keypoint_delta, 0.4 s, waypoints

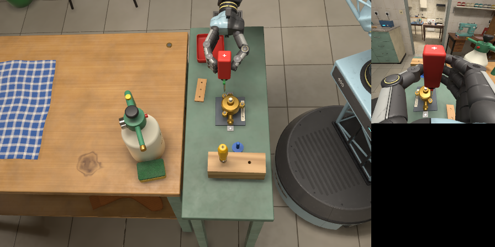R 32 1070 737, -11 23 -97, -99 0 11, 36, tips 0 -31 175, 30 28 178, 0 28 178, -30 28 178. Camera 1315, -8 89 44, 100 9 0

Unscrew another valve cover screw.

R501503501484501501514501498t500526490i500485496m500485495r500485496
